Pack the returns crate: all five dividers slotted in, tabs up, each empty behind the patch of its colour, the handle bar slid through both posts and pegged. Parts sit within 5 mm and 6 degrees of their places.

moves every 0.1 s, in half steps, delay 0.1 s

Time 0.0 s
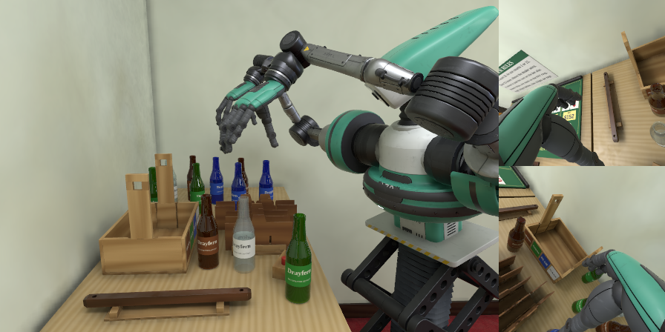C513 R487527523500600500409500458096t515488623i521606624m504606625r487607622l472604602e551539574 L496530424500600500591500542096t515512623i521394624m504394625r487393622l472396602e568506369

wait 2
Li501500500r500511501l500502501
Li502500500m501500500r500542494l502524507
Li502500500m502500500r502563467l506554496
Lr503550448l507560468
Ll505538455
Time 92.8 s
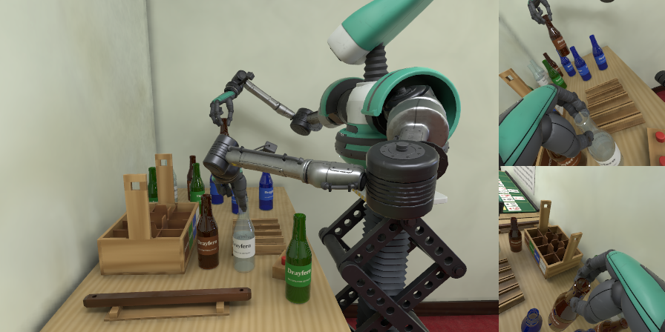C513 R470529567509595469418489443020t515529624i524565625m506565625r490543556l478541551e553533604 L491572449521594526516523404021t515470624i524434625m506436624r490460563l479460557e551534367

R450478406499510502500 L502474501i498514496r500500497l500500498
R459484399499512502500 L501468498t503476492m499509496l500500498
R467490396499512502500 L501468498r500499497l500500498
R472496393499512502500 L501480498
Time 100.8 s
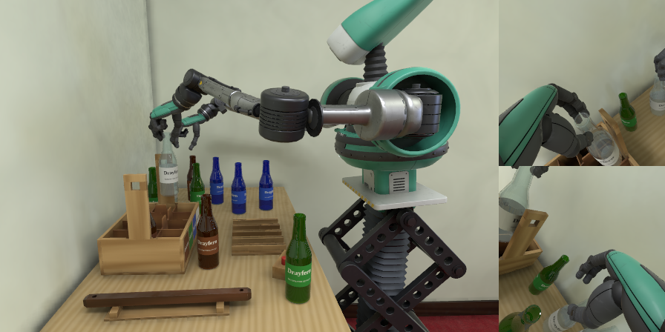C513 R434552565475596490417474452041t515519624i524575625m506575625r490540566l478539559e543534598 L430536503487595530596520479021t514471624i523435625m506436625r489457556l478458551e513513415

R505522605505488508500 L479502509499490502500
R507522601503490508500 L490506503499494502500
R506520596504490506500 L498508499500498500500
R506516575504490506500 L501510498
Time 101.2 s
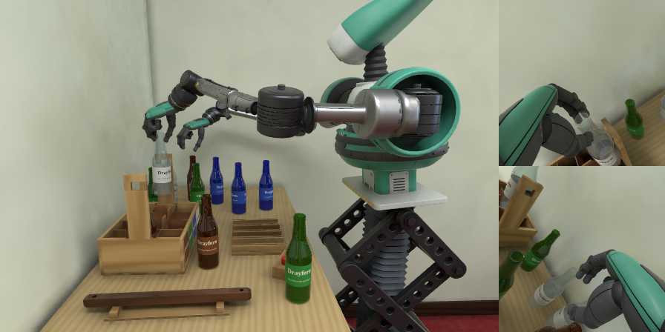C513 R434557588471595490422470444041t515519624i524575625m506575625r490540566l478539559e547534601 L426536505485595529597520486021t514471624i523435625m506436625r489457556l478458551e512512424

R503512548504492506500 L501508498
R502506522 L501504498
R502500507 L501500498
hold
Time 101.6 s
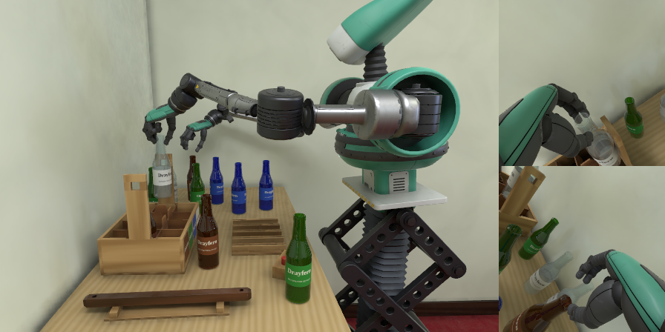C513 R435559597468594491426469440041t515519624i524575625m506575625r490540566l478539559e546535600 L426538505485595529597520486021t514471624i523435625m506436625r489457556l478458551e512513423

hold
R503512503 L501504498
R506526507 L501510496
R507542505 L501514496
R504548501t500502500i500498500m500497500 L503518497e501502492
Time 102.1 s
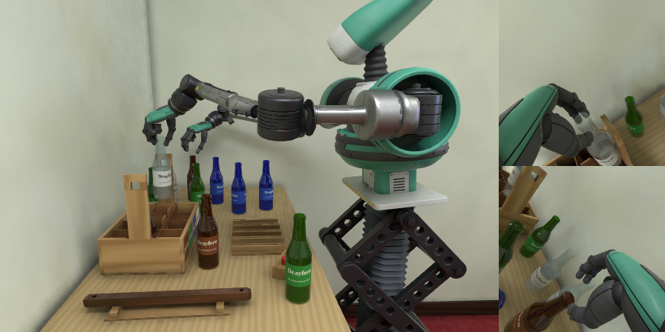C513 R435562598468594491426469440041t515519624i524575625m506575625r490540566l478539559e547535600 L426539505485595529597520486021t514471624i523435625m506436625r489457556l478458551e512514423

R502546501t500508500i500492500m500492500 L503528499
R502534501t500511500i500489500m500488500 L501536498
R500518500t500511500i500488500m500488500 L500548500
Rt500509500i500495500m500498500 L500558500m500507497
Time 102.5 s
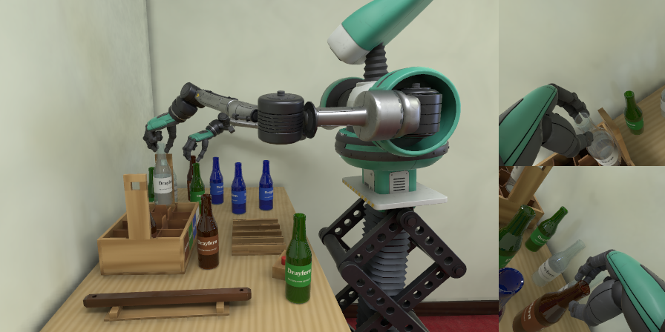C513 R436571598468594491426469440027t515525624i524568625m506568625r490540566l478539559e548539599 L426546504485595529597520486021t514471624i523435625m506436625r489457556l478458551e512516422

Rt500503499i499499499m500497498 L500570500
Rt501512496i498495498m500492496r500500498l501500498 L497574501499500497500
R500500500t503520492i498489496m499486494r500500497 L497568501e502524507
R500494500t503523492i498488497r500500497l501500497 L499556502499500497500t502481494i499511496m500505498
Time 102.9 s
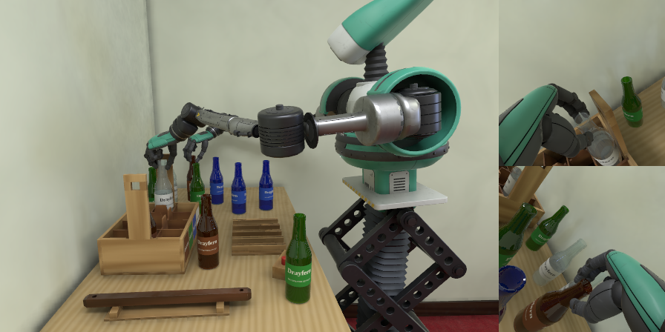C513 R436572598468594491426469440023t515528624i524565625m506566625r490540565l479539558e547539599 L426562504486595528597518485021t514471624i523435625m506436625r489457556l478458551e513524422

R502484501t503523492i498487496m499486494r500500497 L502540501t501494498i500504499m500502499
R503474499r500500497l500500498 L502526501t500501500i500499500m500499500
R503468499t502524492i499489496m500488495r500500497l500500498 L503512499t500501500m500499500
R501468498r500500497l500500498e500484506 Lt500501500i499498500m500498500
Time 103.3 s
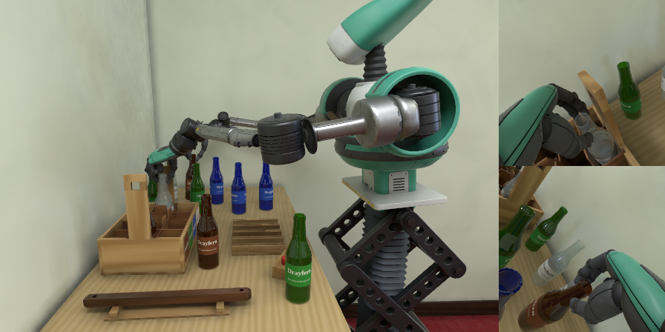C513 R436569598469594491426470440021t515528624i523564625m505564625r490540561l479539556e547538600 L426570505487595528597518485024t514473624i524433625m506435625r489457556l478458551e513527423

R500478500 Lt500502500i499498500m500498500
Ri498490497r500501497l500501498 Lt500506500i500495500m500495500r500501501l500501501
Lt501506500i500494500m500495500r501503503l500500503
Lt501504500i500496500m500496500r500502506l500501504
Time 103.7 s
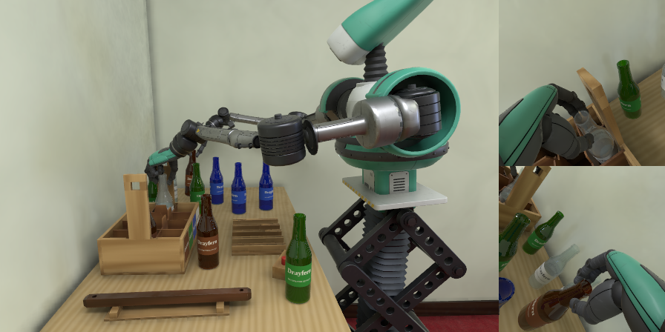C513 R436566598468594491426470440021t515528624i524563625m505564625r491540559l479540554e547536600 L426571505487595528597518485029t514475624i523430625m506432625r490458556l478458551e513527423

Rm500489496r499501499l500501498 Li500499500r500501504
Li500501500r500500503l501502504
Lr500500502
Rr500501499 Lr500500502l501501503
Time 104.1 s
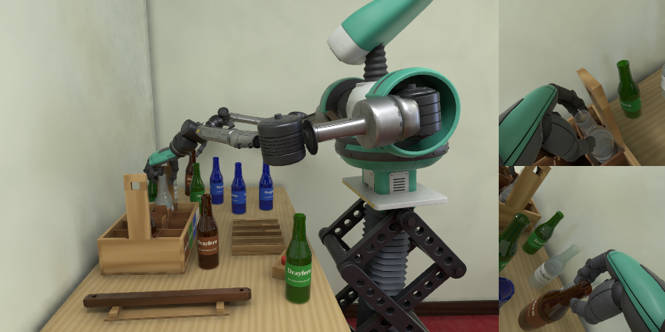C513 R436566598468594491426469440021t515528624i524564625m505564625r490542557l478541551e547536600 L426571505487595528597518485036t515479624i523427625m506428625r490460562l478460557e513527423

L501498498r500500502
Lr500500502
Lm501499500r500500502l500500501
hold
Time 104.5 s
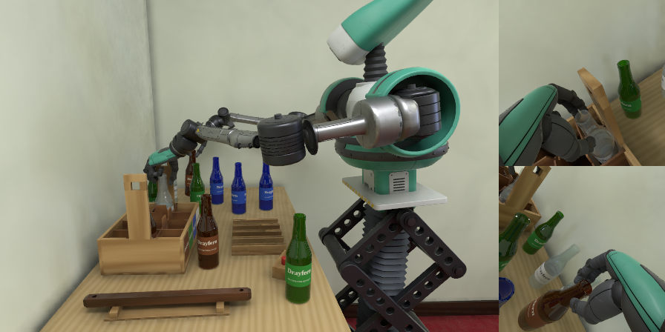C513 R436566598468594491426469440021t515528624i524564625m505564625r490542556l478541551e547536600 L426570504487595528597518485036t515479624i523427625m506428625r490460565l479461559e513527423

R501494498 L500490500
R501486498500498500500 L500474500
R501470492500496500500 L504464495
R500450483500494500500 L508462486500504500500
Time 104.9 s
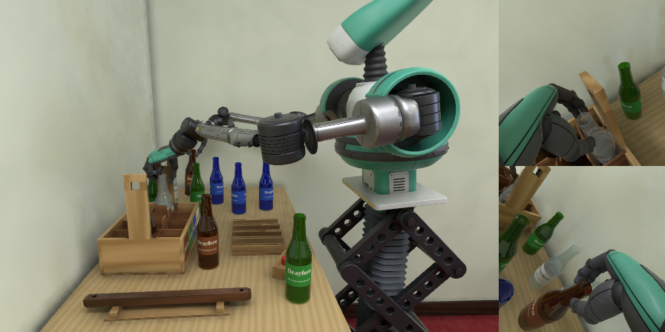C513 R436565598469594491426469440021t515528624i524564625m505564625r490542556l478541551e547536600 L426568504487595528597518485037t515479624i523427625m507427625r490460566l478461560e513526423

R498430471500492500500 L516460463500510500500t500503500i500497500m500497500
R496418460501488498500 L528458436502518501500e511482419
R496410449501486498500 L538458416502524501500t500502500
R495406445503488499500t501524492 L544460407500528500500
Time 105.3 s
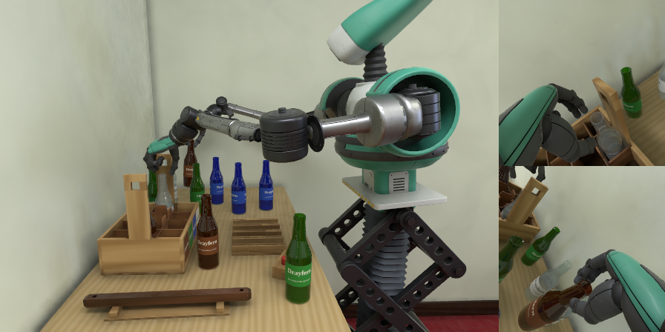C513 R435552592470595489430470435021t515528624i524564625m505564625r490542556l478541551e544532599 L429560497489595529596518479041t515481624i523425625m507425625r490460566l478461560e514523412

R495408440502488501500 L546462406500530500500
R497412439500486500500 L547466404501530498500
R499416435501486498500 L545470404501530498500
R501420430501486498500 L546474402501530498500
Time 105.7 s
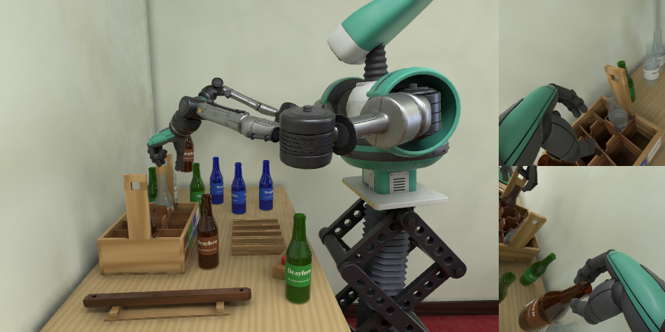C513 R434533580471595487437471428021t514528624i524564625m505564625r490542556l478541551e536526596 L439552477494595531590519460042t515482624i523425625m507425625r490460566l478461560e522522392

R504428422500488500500 L548478401500528500500e554496431
R508436416500488500500 L550482401500528500500
R514446411500488500500e480478484 L548482401499528497500
R520458407501488498500 L546484400499528497500
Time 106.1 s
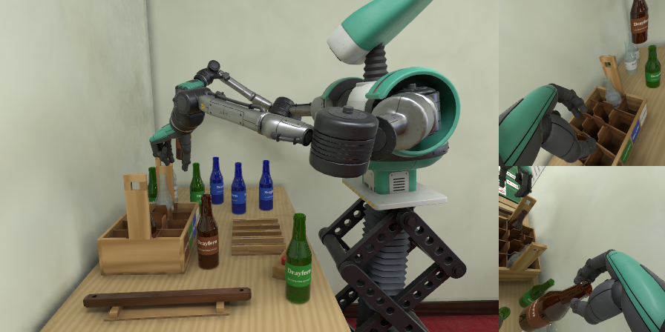C513 R435516561474595485445472422021t514528624i524564625m505565625r490542556l478541551e529520590 L451547454501595531578519440042t515482624i523425625m507425625r490460566l478461560e537522374

R523472404501488498500 L546484400501528498500
R527486399500490500500 L546484400501528498500
R529494400500490500500 L546482402500526500500
R531502401500490500500 L545482404500524500500
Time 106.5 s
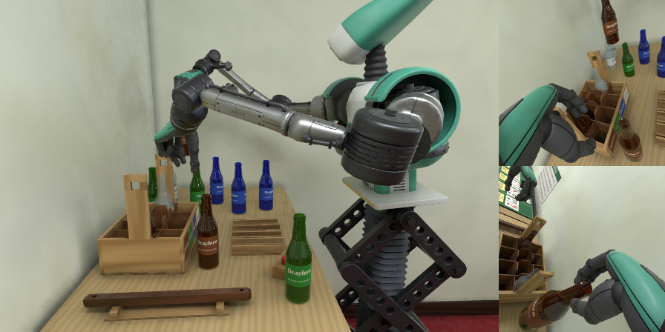C513 R441511540476596484451473417021t514528624i524564625m505565625r490542556l478541551e526520586 L461543433508595530565518426042t515482624i523425625m507425625r490460566l478461560e547522366

R531508401500492500500 L537486418501522498500
R527512399500492500500 L526490442501516498500
R520516401500492500500 L515496467499510497500e508490495
R517518399498492499500e479504471 L505500487
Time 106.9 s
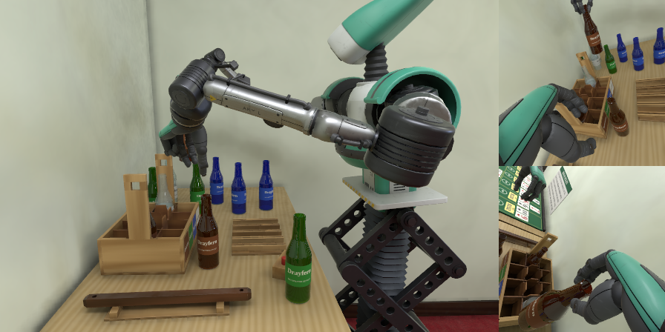C513 R447513518477596483456474414021t514528624i524564625m505565625r490542556l478541551e522523582 L468540418512595529554519418042t515482624i523425625m507425625r490460566l478461560e552521364

R513520398501492498500
R508522398500492500500 L500500500500500500500
R502526398500492500500
R495530400500490500500
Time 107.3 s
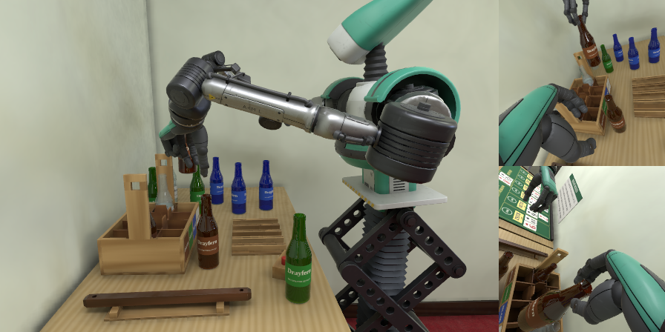C513 R449518496479596482461475411021t514528624i524564625m505565625r490542556l478541551e517524572 L468540417512595529553518417042t515482624i523425625m507425625r490460566l478461560e551520364

R491532400500490500500
R487532403500492500500
R487534405500492500500
R487536405500490500500
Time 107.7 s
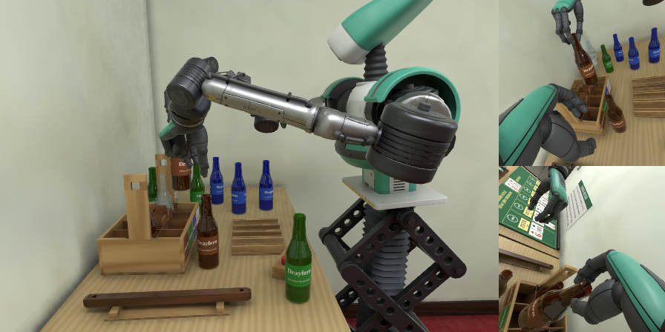C513 R447526474481596481467476409021t514528624i524564625m505565625r490542556l478541551e511525557 L468540417512595529553518417042t515482624i523425625m507425625r490460566l478461560e551520364

R487534416499492502500t503524492
R488532429501492503500
R491526450500494500500
R496516471500496500500 L502498501
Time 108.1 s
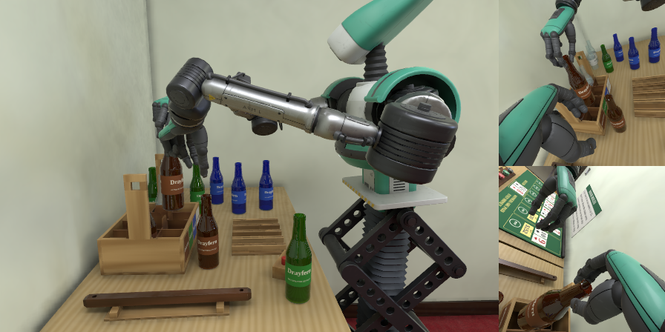C513 R445534457483597480473476407021t514528624i524564625m505565625r490542556l478541551e509526544 L468540417512595529553518417042t515482624i523425625m507425625r490460566l478461560e551520364

R498510489e498496493
R499508497
R499508502
R501508503
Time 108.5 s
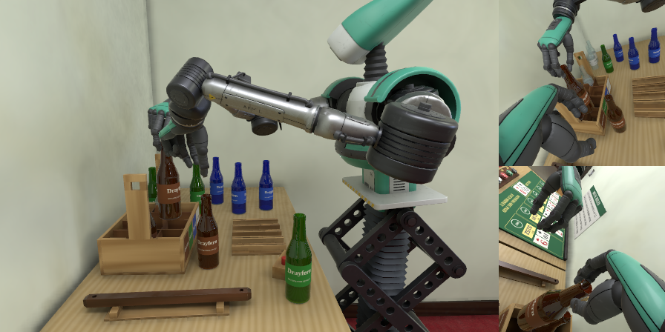C513 R444536454483597480474476406021t514528624i524564625m505565625r490542556l478541551e509525543 L469540417512595529553518417042t515482624i523425625m507425625r490460566l478461560e552520364

R502504501
hold
R500498500
hold
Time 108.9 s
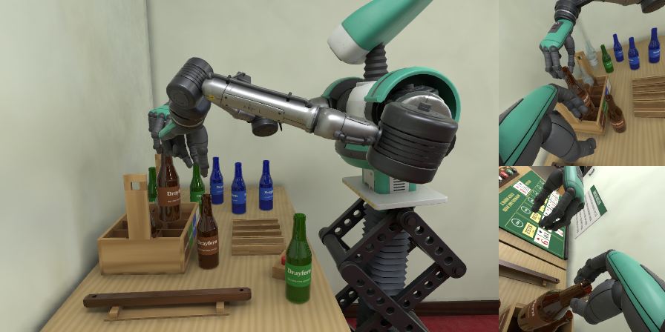C513 R444538454483596480474476406021t514528624i524564625m505565625r490542556l478541551e509526544 L469540417512595529553518417042t515482624i523425625m507425625r490460566l478461560e552520364

hold
R502498501
hold
L502500501
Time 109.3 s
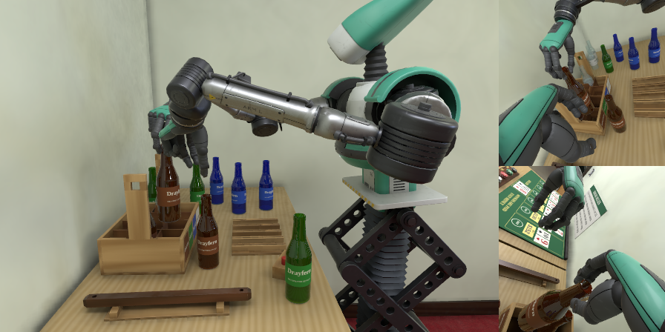C513 R444538454483596480474476406021t514528624i524564625m505565625r490542556l478541551e509526544 L469540417512595529553518417042t515482624i523425625m507425625r490460566l478461560e552520364

hold
hold
hold
R499502502
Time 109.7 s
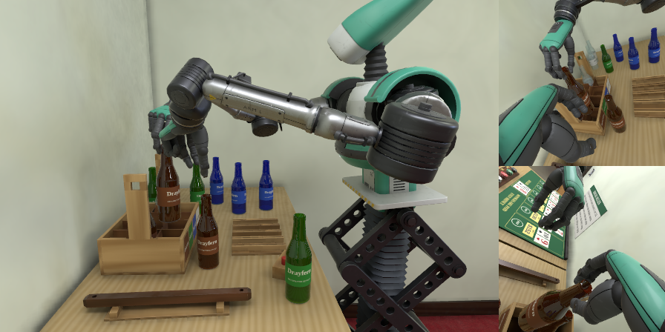C513 R444538454483596480474476406021t514528624i524564625m505565625r490542556l478541551e509526544 L469540417512595529553518417042t515482624i523425625m507425625r490460566l478461560e552520364

R499510504
R498516506
R500520506
R501528503
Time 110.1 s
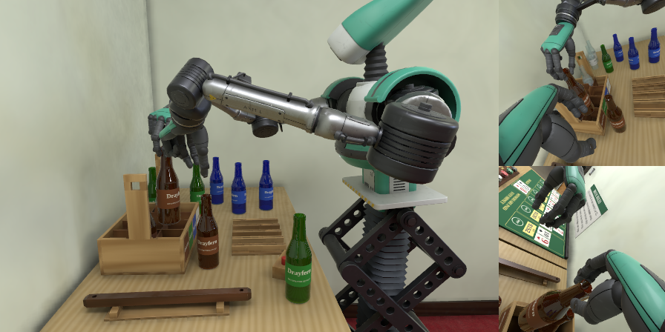C513 R443540455483596480474476406021t514528624i524564625m505565625r490542556l478541551e510528545 L469540417512595529553518417042t515482624i523425625m507425625r490460566l478461560e552520364

R502536501t504525491
R500548500
R500560500
R500570500
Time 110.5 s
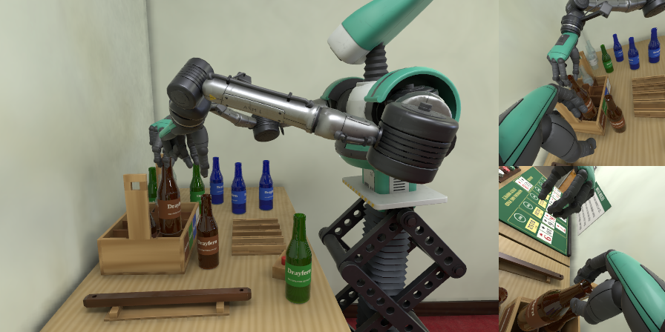C513 R444550455483596480474476406021t515528624i524564625m505564625r490542556l478541551e511534545 L469540417512595529553518417042t515482624i523425625m507425625r490460566l478461560e552520364

R500574500
R501568503498500499500
R501556503t502519494i499492498m500491497
R502540501t500506498i500497499m500497499
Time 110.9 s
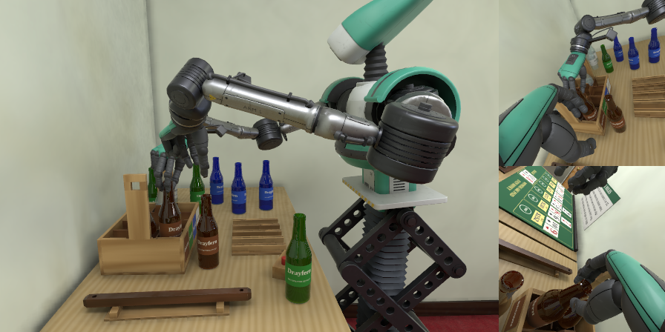C513 R444565455483596479474476407021t515528624i524564625m505565625r490542556l478541551e514541546 L469540417512595529553518417042t515482624i523425625m507425625r490460566l478461560e552520364

R503528499t500499500i500501500m500501500
Rt500499500m500501500
R502502501t500499500i500502500m500502500
Rt500498500i500502500m500502500
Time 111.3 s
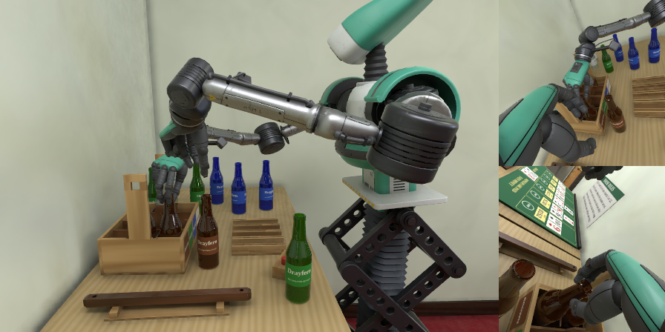C513 R444570455483596479474475407025t515526624i524566625m505567626r490542556l478541551e514543546 L469540417512595529553518417042t515482624i523425625m507425625r490460566l478461560e552520364

Rt500494500i500506500m500505500r500499501l500499501
Rt500495500i500506500m500505499r500497503l501498503
Rr500499506l501498505
Rm501501500r500499505
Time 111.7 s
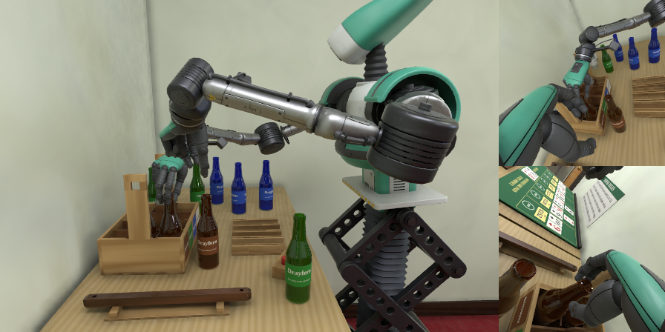C513 R444570455483596479474475407035t515521624i524572625m505572625r490540558l479540553e515543546 L469540417512595529553518417042t515482624i523425625m507425625r490460566l478461560e552520364

R499500502
Rr500500502l500500503
Rr500500502
Rr500500502l500500503
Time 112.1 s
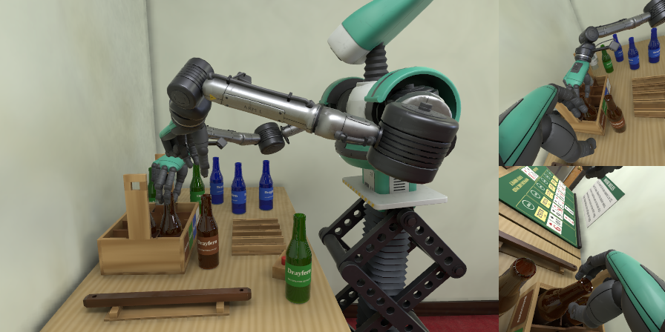C513 R444570456483596479474475407036t515521624i524572625m506572625r490540563l479539556e515543546 L469540417512595529553518417042t515482624i523425625m507425625r490460566l478461560e552520364

Rr500500502
R501492498r500500502
R500480500e494486504
R502458501
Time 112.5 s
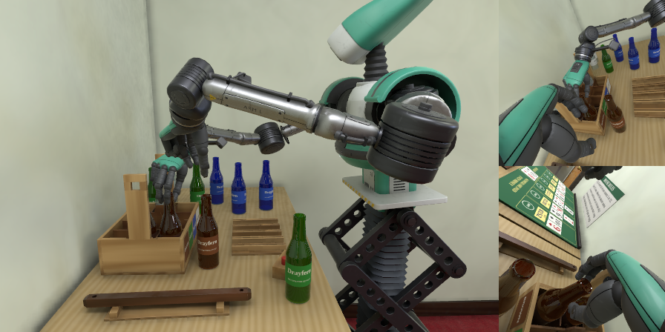C513 R444569455483596479474475407036t515521624i524572625m506572625r490540566l478539559e514543546 L469540417512595529553518417042t515482624i523425625m507425625r490460566l478461560e552520364

R502438501
R500436500
R501450498
R500470500 L500500500
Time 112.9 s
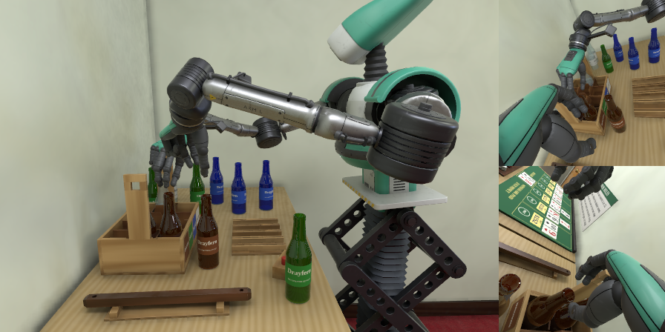C513 R444557455483596479474475407036t515521624i524572625m506572625r490540566l479539559e512537546 L469540417512595529553518417042t515482624i523425625m507425625r490460566l478461560e552520364

hold
hold
R500500500
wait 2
Re504516489
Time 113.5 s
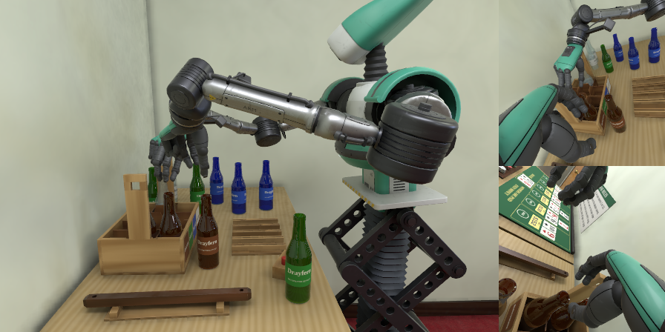C513 R444555455483596479474475407036t515521624i524572625m506572625r490540566l479539559e512536546 L469540417512595529553518417042t515482624i523425625m507425625r490460566l478461560e552520364

Re508528479
Re509530476
hold
hold
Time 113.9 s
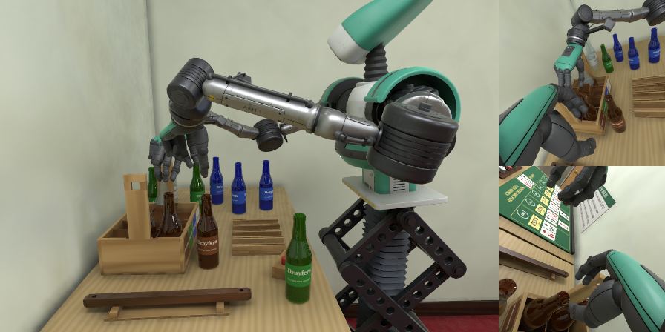C513 R444555455483596479474475407036t515521624i524572625m506572625r490540566l479539559e513540543 L469540417512595529553518417042t515482624i523425625m507425625r490460566l478461560e552520364

hold
R510496514499500497500t500497500i500503500m500503500
R518492530498498495500
R533486553496498494500
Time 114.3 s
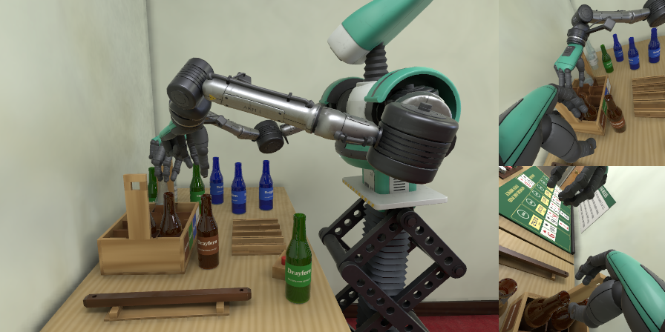C513 R445555457484596479474475407039t515519624i524574625m506574625r490540566l479539559e514542545 L469540417512595529553518417042t515482624i523425625m507425625r490460566l478461560e552520364

R547482573495498492500
R556480585493498489500
R557482588495498490500
R558486590495498492500
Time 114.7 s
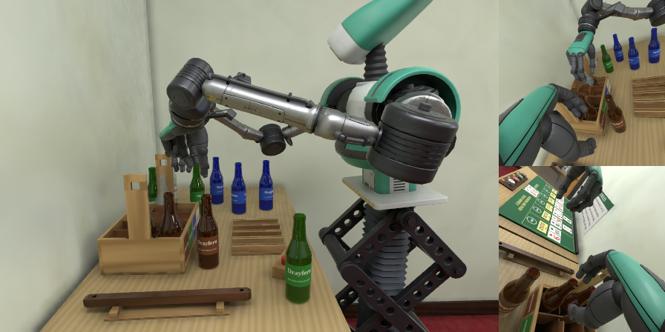C513 R455551473490596475474473407042t515518624i524575625m506575625r490540566l479539559e520547561 L469540417512595529553518417042t515482624i523425625m507425625r490460566l478461560e552520364

R558490590497498492500
R558496590497498492500
R559500593497498492500
R559504593
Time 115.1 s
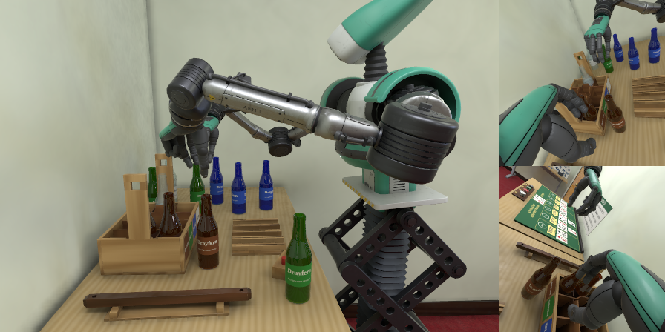C513 R467549492495596471473471408042t515518624i524575625m506575625r490540566l479539559e531551578 L469540417512595529553518417042t515482624i523425625m507425625r490460566l478461560e552520364

R557506592500500496500
R558508590498500495500
R558510590498498495500
R557510592500498496500
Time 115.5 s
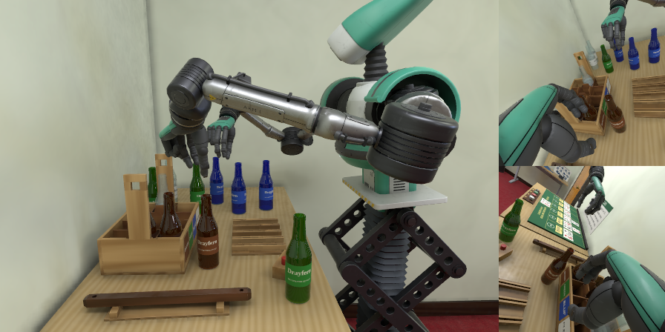C513 R480551512497595470472470409042t515518624i524575625m506575625r490540566l479539559e548551593 L469540417512595529553518417042t515482624i523425625m507425625r490460566l478461560e552520364

R556512594500498496500
R556512594
R555512591500498496500
R555514591
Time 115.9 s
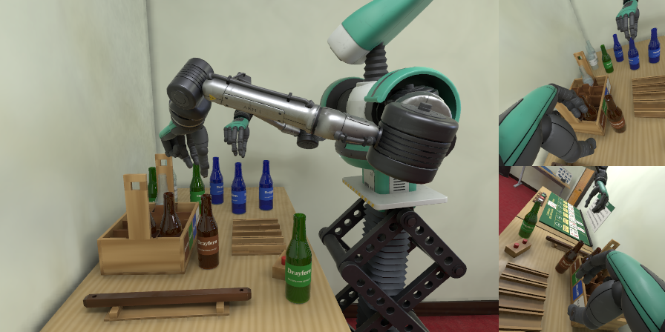C513 R492553531499595469473470409042t515518624i524575625m506575625r490540566l479539559e567546604 L469540417512595529553518417042t515482624i523425625m507425625r490460566l478461560e552520364

R555514593e579522500 L500500500
R554516595499500497500
R552516594
R551516592500500496500
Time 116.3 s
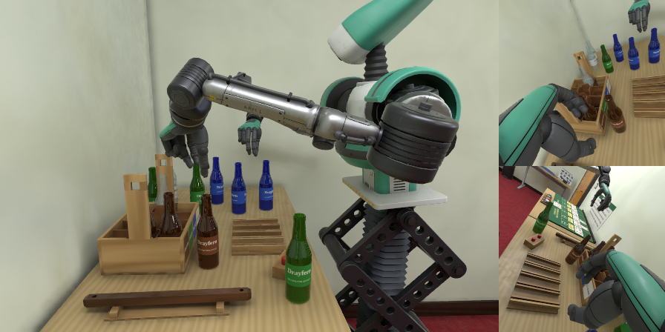C513 R503556551500595468472469409042t515518624i524575625m506575625r490540566l479539559e583553601 L469540417512595529553518417042t515482624i523425625m507425625r490460566l478461560e552520364

R549516587
R537514565500498496500
R522510543500498496500
R509504521
